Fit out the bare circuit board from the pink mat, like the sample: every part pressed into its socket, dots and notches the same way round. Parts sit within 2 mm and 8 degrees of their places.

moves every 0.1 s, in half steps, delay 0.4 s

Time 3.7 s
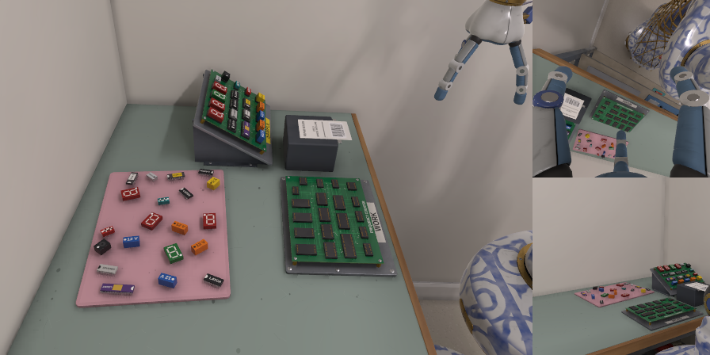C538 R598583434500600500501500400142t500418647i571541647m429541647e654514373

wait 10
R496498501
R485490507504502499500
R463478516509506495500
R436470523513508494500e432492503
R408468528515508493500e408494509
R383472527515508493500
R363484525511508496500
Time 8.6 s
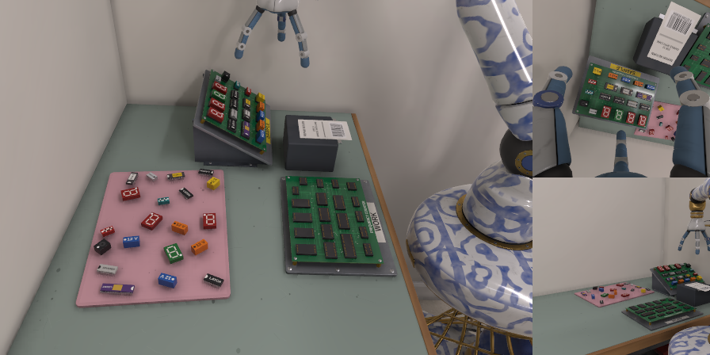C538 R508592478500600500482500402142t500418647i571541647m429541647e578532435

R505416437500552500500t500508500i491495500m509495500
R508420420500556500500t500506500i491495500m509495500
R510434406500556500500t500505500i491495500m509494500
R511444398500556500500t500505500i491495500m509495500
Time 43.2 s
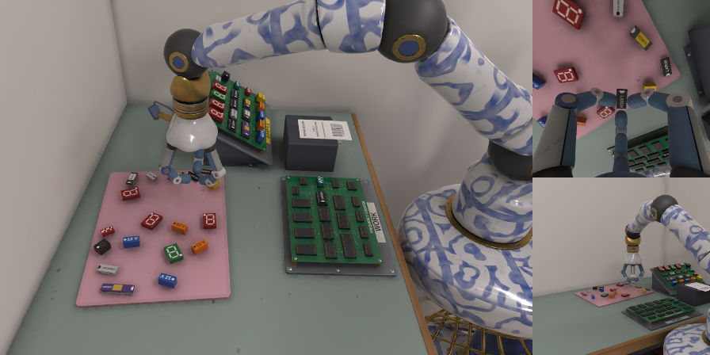C538 R474630410499600499585501552019t500484634i514510632m483510633e551546395

R593494455499412496500
R593498455499412496500
R593504455499414496500
R593508455501414496500
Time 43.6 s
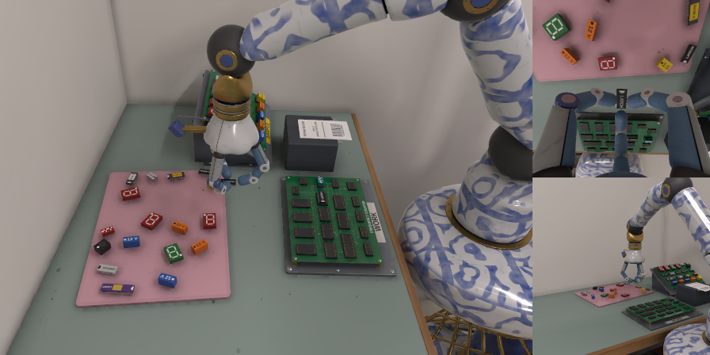C538 R493625401500600499538501592019t500484634i514510632m483510633e566530394

R591514456501412497500
R591520456501414497500
R579526464501422496500
R564532471501432496500
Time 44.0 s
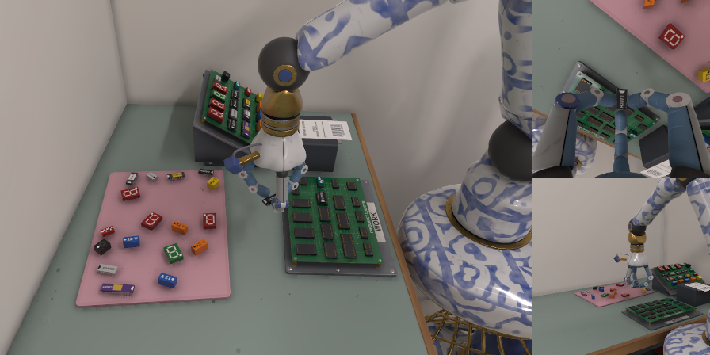C538 R513625391501600499475501597019t500484634i514510632m483510633e581521396

R542532480499450498500
R524528488499464498500
R509518495499482498500
hold
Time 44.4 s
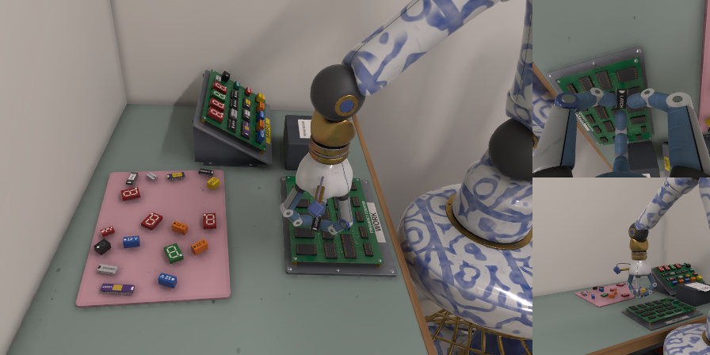C538 R531630383502600502424500565019t500484634i514510632m483510633e592517397

hold
R500498500500500500500
R500500500
R504502501499500498500
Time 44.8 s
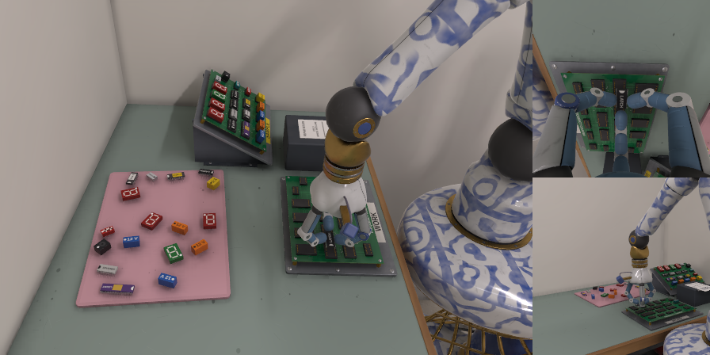C538 R535635380502600502411501546019t500484634i514510632m483510633e593517396

R506504500499500496500
R504508501
R502512499
R500516500
R500516500
R500512500
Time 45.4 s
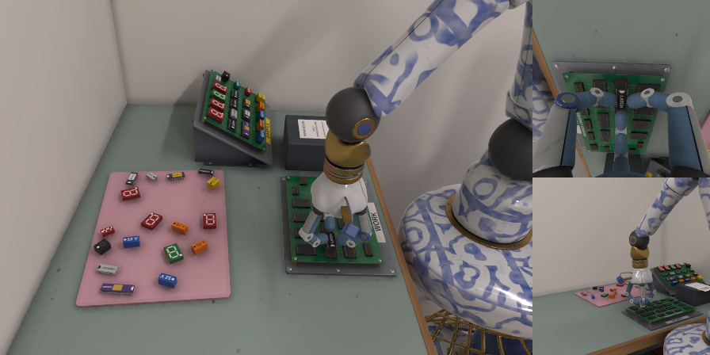C538 R536635381504600502411503546019t500484634i514510632m483510633e592517396

R500508500
R500506500
R500506500
hold
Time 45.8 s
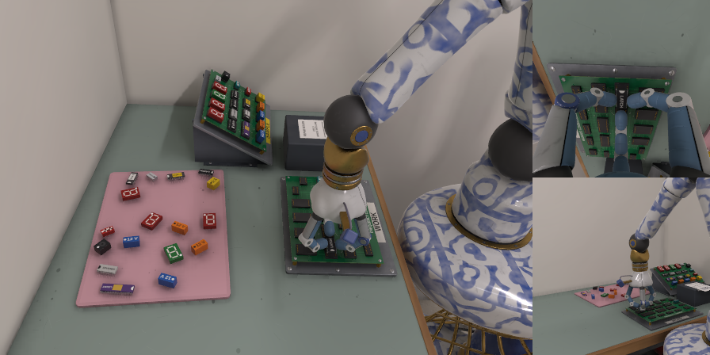C538 R536638380504600502411503546019t500484634i514510632m483510633e590518396

hold
Rt500502499i498498499
Rt500501500i499499500
R498500501t500499500i501500500
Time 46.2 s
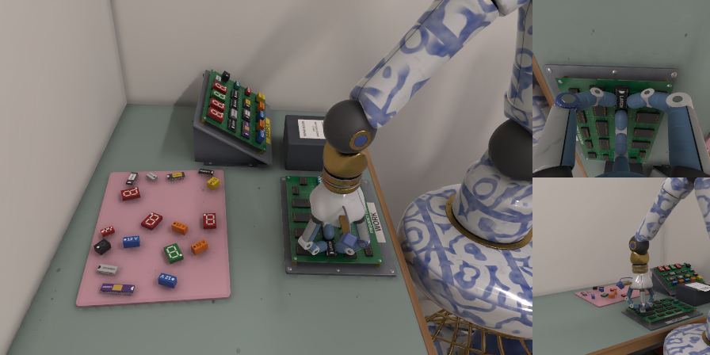C538 R536640380504600502411503546019t500484634i514510631m483510633e589518395

Rt500498500i501501500m499501500
R498496501t500498500i502501500m498501500
R498492501t500497500i503502500m497502500
R500488500i501501500m498501500
R500488500t500497499i501500500m501500500
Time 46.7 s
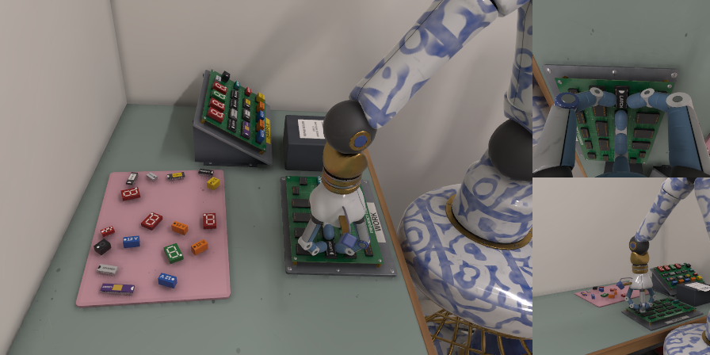C538 R536640380504600502411503546020t500483634i514510631m483510633e589518395

Ri501499501
Rt500499499
Rt500500499
hold
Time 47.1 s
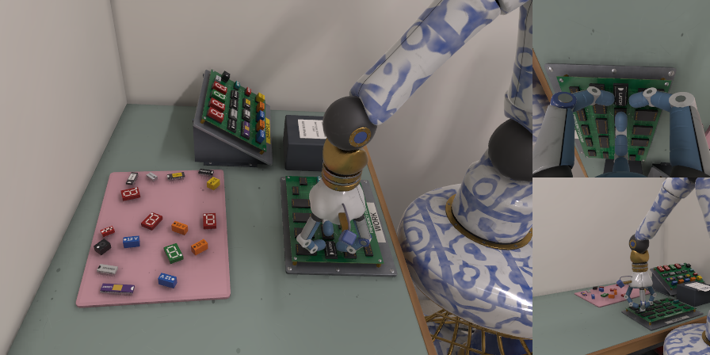C538 R536638380504600502411503546026t500480634i517511631m480511633e590518396

Rt500504499i498499500m502498500
R503500495497500505500t500505500i496498500m504497500
R503500491496500508500t500505500i496498500m504497500
R502498493497500505500t500504500i496497500m504498500
R499500496t500504500i496497500m504498500
Rt500504500i496497500m504498500
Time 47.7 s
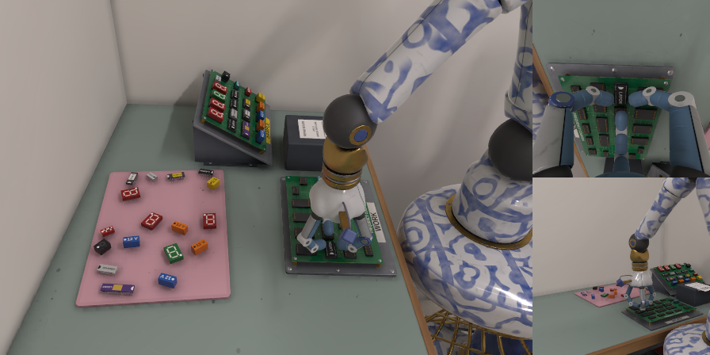C538 R536638380504600502411503546023t500481633i517510632m483510633e590518396

Rt500504500i496498500m504497500
Rt500501499i498499499m503499499
Rt500504497i495497496m505497496
R500504500t500501499i499499499m501499499
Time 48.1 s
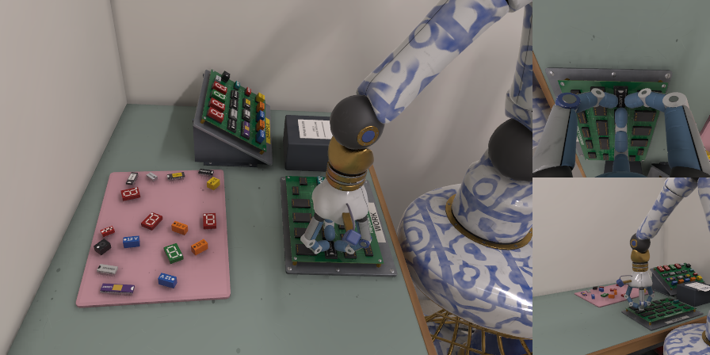C538 R536638379501600500411500546011t500487633i512507633m488507633e592517396

R500510500t500503499i497498498m503498498
R500516500t500504498i494497497m506497497
R500520500t500505497i493496495m507496495
R502524499t500499501i500501501m500500501
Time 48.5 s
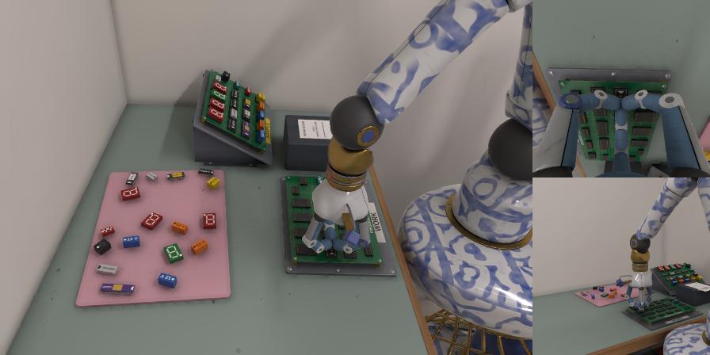C538 R536638379501600500411500546002t500491631i508504631m493504631e592517396

R500528500t500501501i498500500m502499500
R500528500t500503500i495498498m505497498
Rt500504500i494497498m506496498
hold
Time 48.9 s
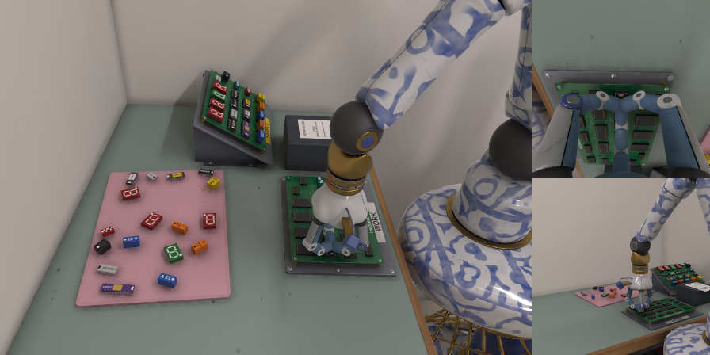C538 R536640379500600500411500546000t500492629i506503629m494504629e590518395

hold
R500508500t500503501i496498499m505497499
R500490500t500499502i500501501m500500501
R500480500t500494503i505504503m495503503
R500470500t500493502i507504503m493504502
R500466500m494503502
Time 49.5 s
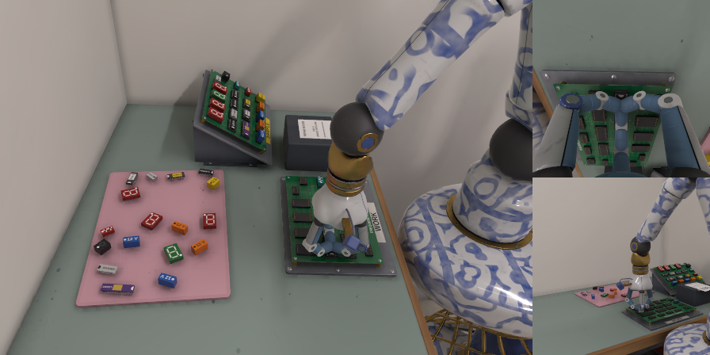C538 R536640379500600500411500546000t500492628i506503628m494504628e590518395

R500466500t500497501
R500478500
hold
hold
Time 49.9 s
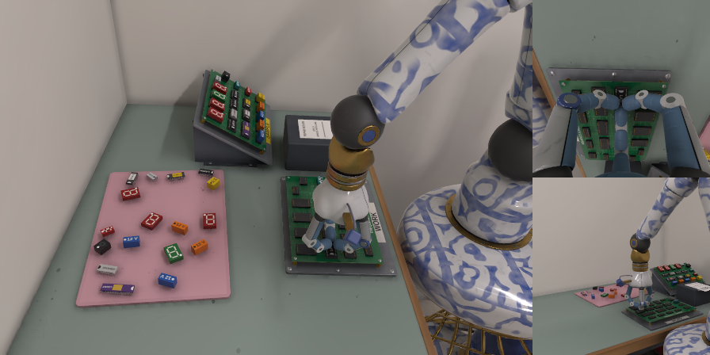C538 R536637379501600500411501546008t500487632i510506631m490506631e593517396

hold
R485488511500508500500t500497500i503502500m498502500
R467476521500518500500t500496500i504502500m496502500
R445476537500530500500m497502500
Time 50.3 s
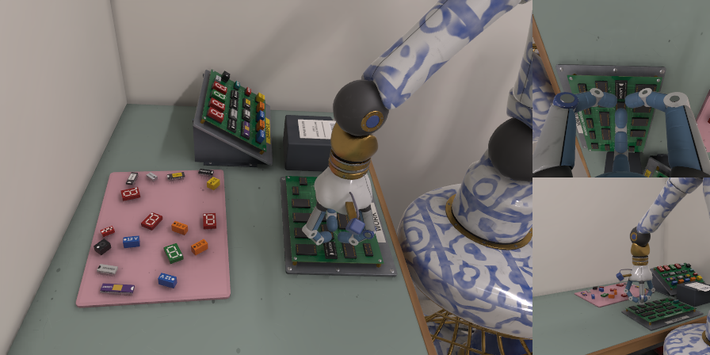C538 R536632379501600500411501546015t500484633i513507632m487508632e596516397

R427480549500538500500
R412486558501542502500
R405490562501544502500
R401494564500546500500
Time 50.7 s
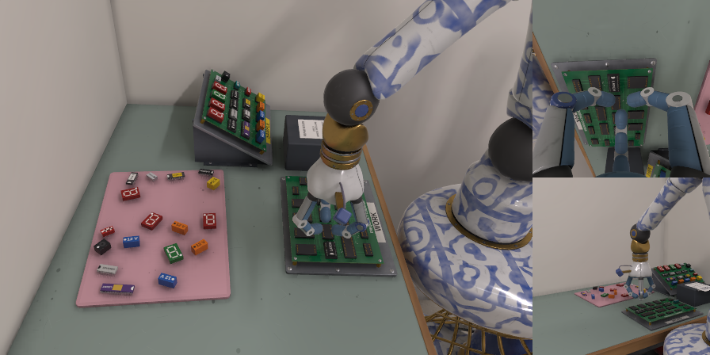C538 R532629382501600500416501554021t500481633i516509632m484509632e595516398

R399498566501548502500
R401502566501548502500
R403504565501546502500
R401508564501546502500
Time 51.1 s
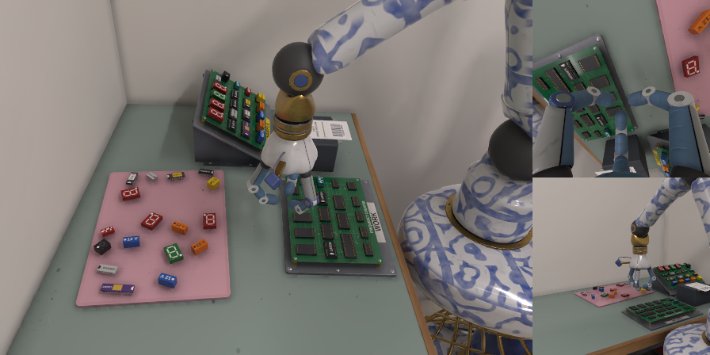C538 R513626395501600499437501578023t500481633i517509632m483510632e584520398

R401510564501546502500
R399516566503548501500
R403522563503546501500
R415528555501542504500
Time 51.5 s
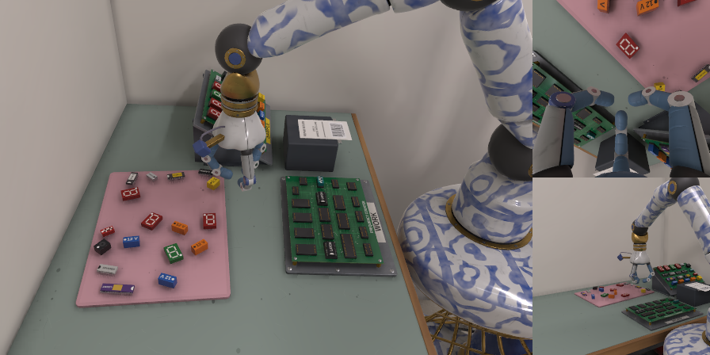C538 R491626409501600499467501594023t500481633i517509632m483510632e568529400

R429532546501536504500
R451534531501528502500
R472534517501520502500
R488520508
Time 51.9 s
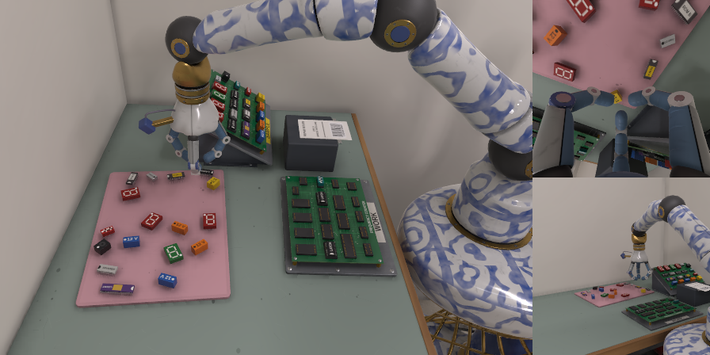C538 R471630422501600500501500600023t500481633i517509632m483510632e550546404

R496506501
hold
hold
R501508502499500503500
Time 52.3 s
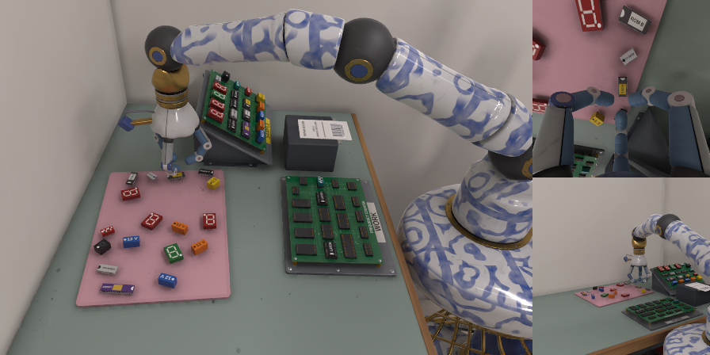C538 R462637428501600500519500598023t500481633i517509632m483510632e541561409

R501518502
R501524502
R500524500
R500520500
R500514500
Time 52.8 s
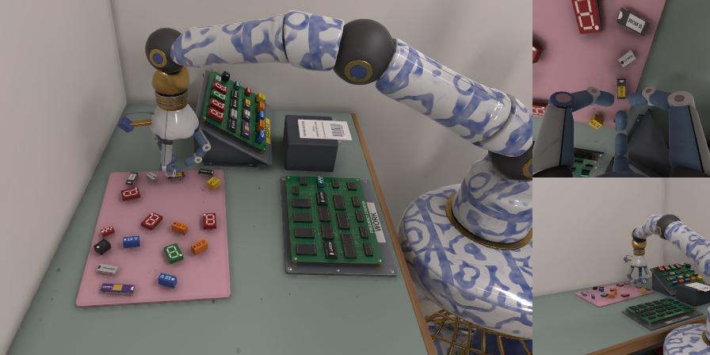C538 R462638428500600500519500598023t500481633i517509632m483510632e540562410

R500508500
hold
hold
hold
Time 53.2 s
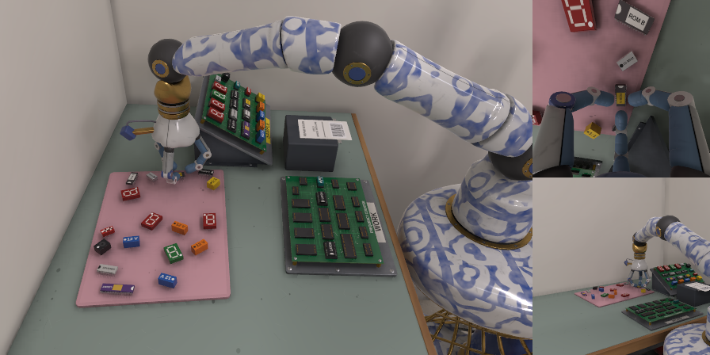C538 R462643428499600500519500598023t500481633i517509632m483510632e540563410

Rt500502501i498500500
Ri497499498
Rt500503500
Rt500504499i497498498
Rt500504499i497498498
Rt500504498
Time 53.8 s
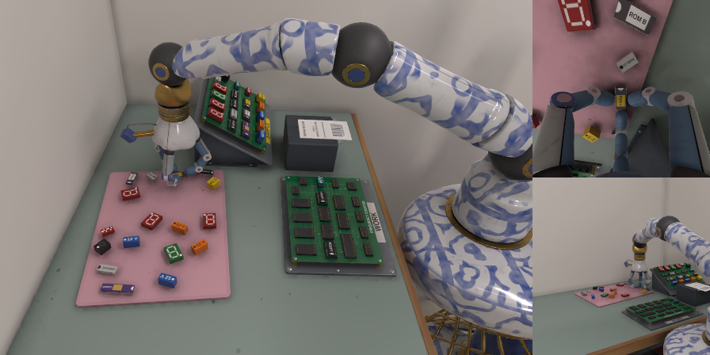C538 R462644428499600500519500598022t500481633i516509632m483510632e540563410

Rt500504498
Rt500504498
Ri498497498
hold
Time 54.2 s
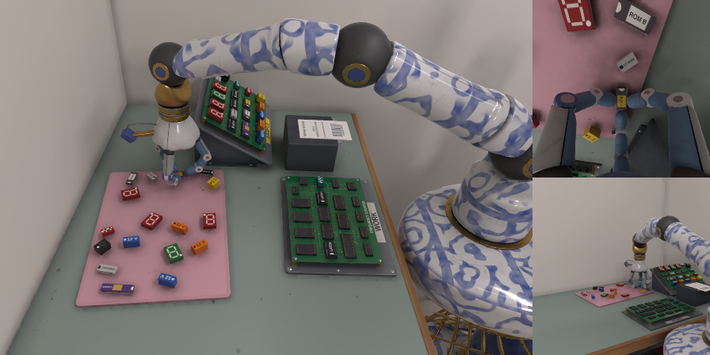C538 R462644428499600500519500598019t500484634i514510631m483510632e540563410

hold
R502496499
R502488499
R500468500
R500454500
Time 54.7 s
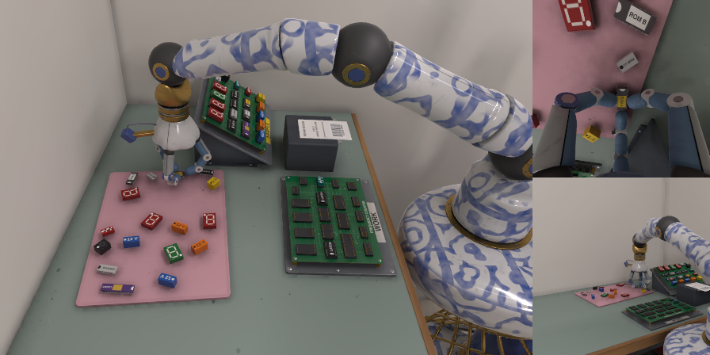C538 R462644428499600500519500598019t500484634i514510631m483510632e540563410

R500464500
hold
hold
hold
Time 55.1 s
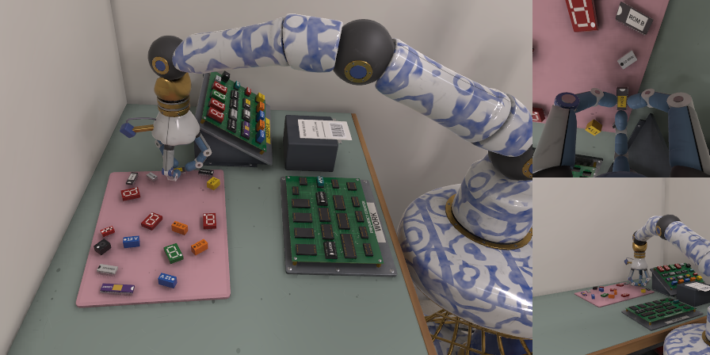C538 R462640428499600500519500598019t500484634i514510631m483510632e540562410

R510482499500492500500
R526464496499482498500
R553456489499472498500
R577460484500464500500
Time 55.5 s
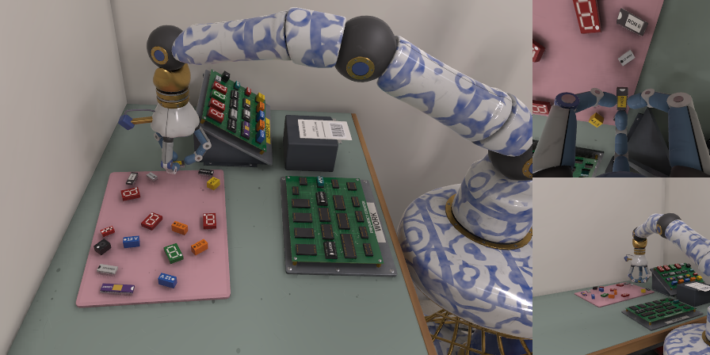C538 R462637428499600500519500598019t500484634i514510631m483510632e541561410

R598466479500456500500
R608474478499454498500
R612484476499452498500
R614490476499452498500
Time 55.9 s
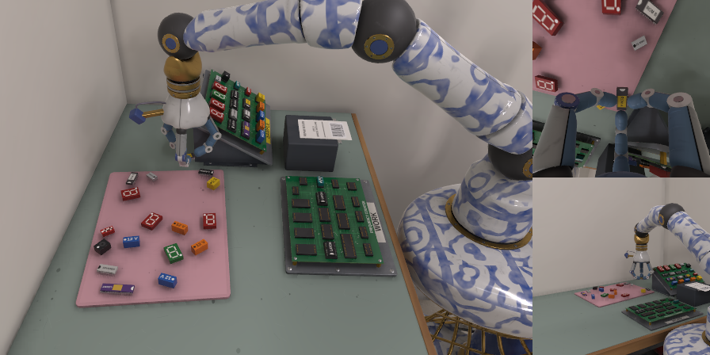C538 R470630427500600499504501600019t500485634i514510631m483510632e546552408

R615494478501452497500
R615498478501452496500
R615502478501452496500
R615506478499454498500
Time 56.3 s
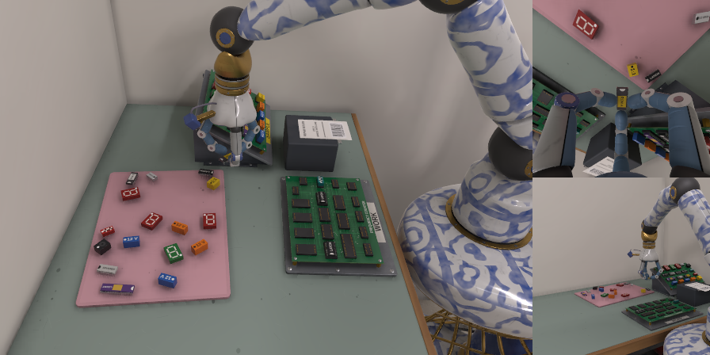C538 R492625422499600499470500595019t500485634i514510631m483510632e564532405

R612512476499454498500
R608518478501454497500
R599526481501456496500
R583532484499462496500
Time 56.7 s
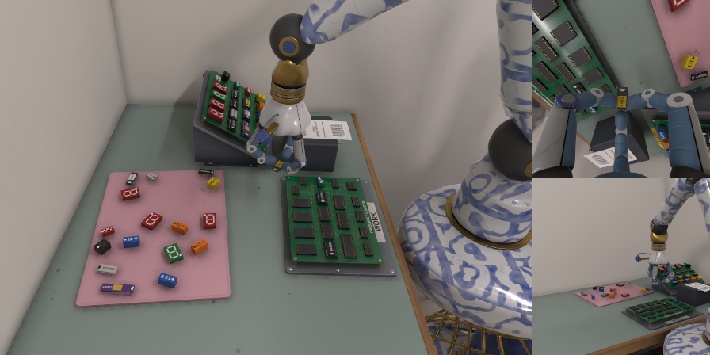C538 R516625417500600500439500579019t500485634i514510631m483510632e583520405

R554534491499472498500
R530530495499480498500
R511518496
hold
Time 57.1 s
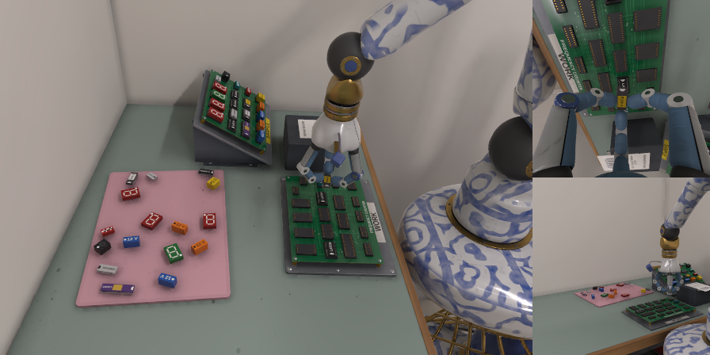C538 R539629413500600500417500556019t500485634i514510631m483510632e600515405

hold
R500500500
R501502502
R499508503502500499500
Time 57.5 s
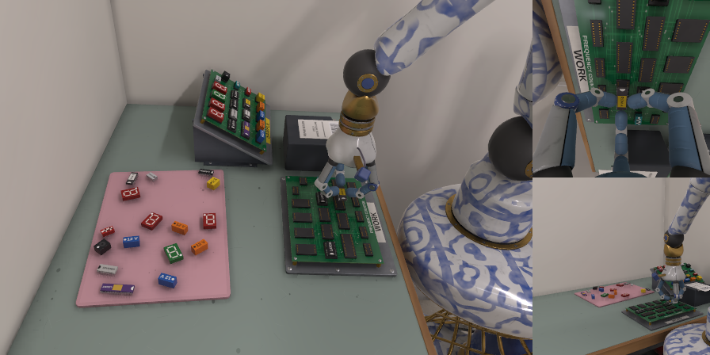C538 R544634412501600500411501545019t500485634i514510631m483510632e602514405

R497514505501500497500
R497518503
R498516501
R500512500
R502508499
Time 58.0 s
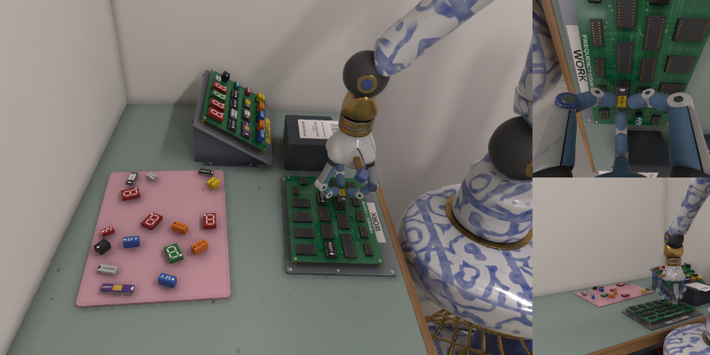C538 R544635412501600501411501546019t500485634i514510631m483510632e601514405

R500506500
R500506500
hold
hold
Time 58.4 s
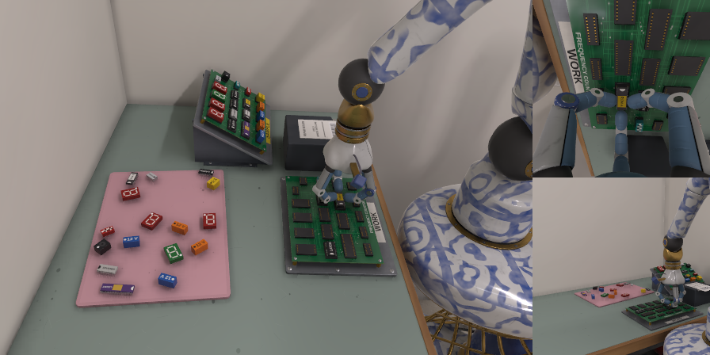C538 R544639412502600501411502546019t500485634i514510631m483510632e597515405

Rt500502499i498497499
R500500500t500501500i499499500
R498500501t500499500i501500500
Rt500498500i501501500m499501500
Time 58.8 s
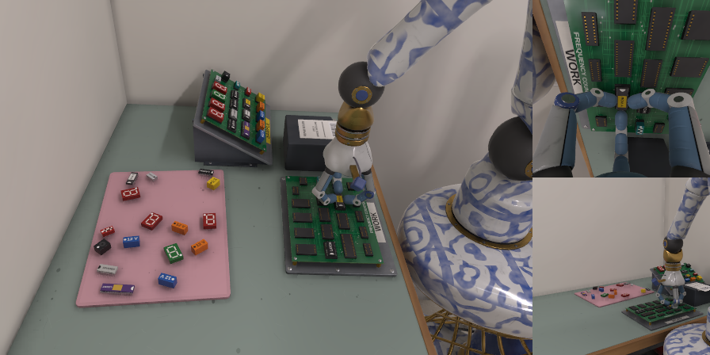C538 R544640412502600501411502546019t500485633i514510631m483510632e597515405

R498496501t500497500i502501500m498501500
R498492501m498501500
R500490500t500496500m499500500
R500490500t500497499i501499501
Rm501500500
Ri501499501
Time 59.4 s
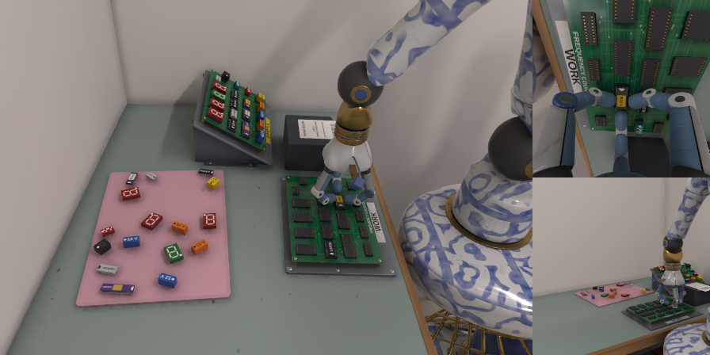C538 R544639413502600501411502546023t500482634i516511631m482511632e597515405

Ri501500501
hold
Rt500503500i499499501m502498500
R501500496499500503500t500505500i496497500m504497500
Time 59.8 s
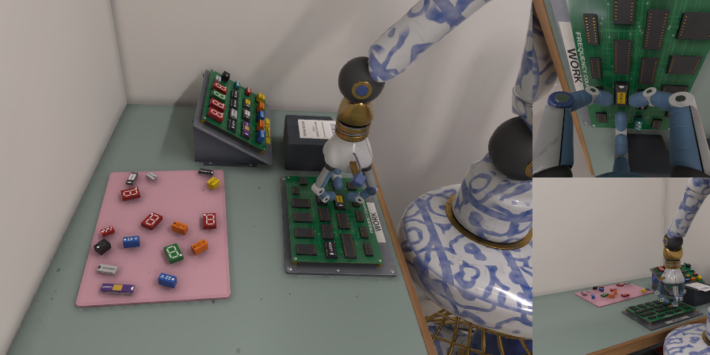C538 R544638413502600501411501546025t500479633i517510632m482511632e598515405

R501500491t500505500
R500500494499500503500t500504500i496497500m504498500
Rt500504500i496498500m504498500
R500500500t500504500i496498500m504498500
Rt500504500i496498500m504497500
Rt500500499i499499499m501499499
